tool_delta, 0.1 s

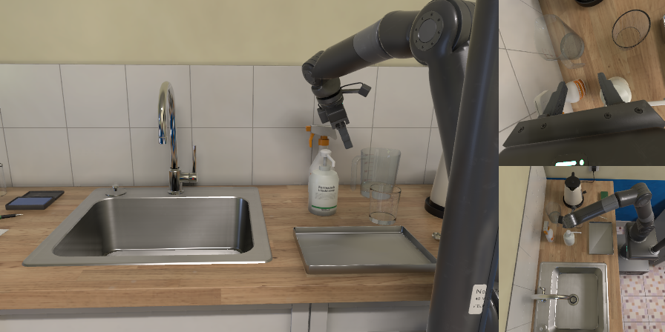R 275 225 1106, 43 85 29, -1 33 -94, 60. Camera 434, 0 27 96, 100 -1 0

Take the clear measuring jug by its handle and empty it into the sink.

R490492510497509464500
